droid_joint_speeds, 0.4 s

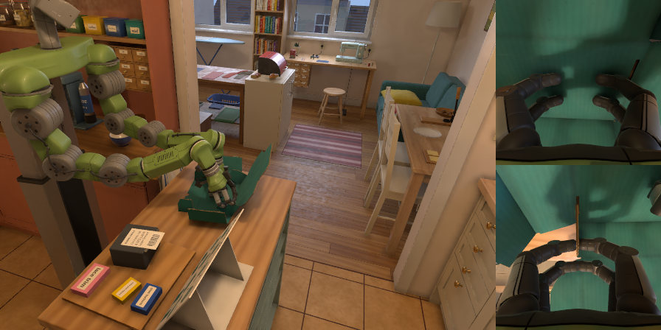R joints -14 13 53 47 27 -103 -47, 679 -70 68, 46 2 -89, -4 100 0, 0, tips 18 -8 130, 18 6 130, -18 5 129, -18 -5 129. L joints -13 12 56 35 43 -123 -31, 591 74 2, 7 -2 -100, -5 100 -2, 44, tips 18 30 130, 18 -30 131, -18 -30 131, -18 30 131. Torso joints 723. Base. Camera 883 -1007 808, -13 85 -51, 98 17 3

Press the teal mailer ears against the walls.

[-0.05, -0.45, 0.13, 0.37, -0.15, 0.16, 0.03, 1.00, 0.000, 0.000, 0.000, 0.000, 0.000, 0.000, 0.000, 0.000, 0.000, 0.000, 0.000, 0.000, 0.00, 0.00, 0.00, 0.00, 0.00, 0.00, 0.00, 0.63, 0.000, 0.000, 0.000, 0.000, 0.000, 0.000, 0.000, 0.000, 0.000, 0.000, 0.000, 0.000, 0.000, 0.000, 0.000, 0.000]
